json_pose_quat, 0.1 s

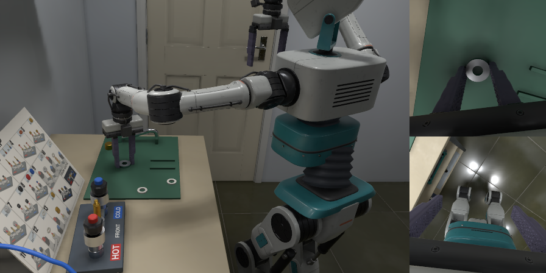R 302 40 361, 0 0 -100, 0 -100 0, 128. L 371 570 23, 0 0 -100, 1 -100 0, 43. Base. Camera -692 910 685, 76 -48 -45, -51 -86 6
{"right": {"position": [0.302, 0.040, 0.361], "rotation": [0.001, -1.000, 0.000, 0.000], "gripper": 0.128}, "left": {"position": [0.371, 0.570, 0.023], "rotation": [0.001, -1.000, -0.004, -0.001], "gripper": 0.043}, "base": [0.000, 0.000, 0.000]}

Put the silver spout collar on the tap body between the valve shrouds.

{"right": {"position": [0.302, 0.040, 0.362]}, "left": {"position": [0.362, 0.577, 0.051], "rotation": [-0.001, -1.000, -0.011, 0.000], "gripper": 0.037}}
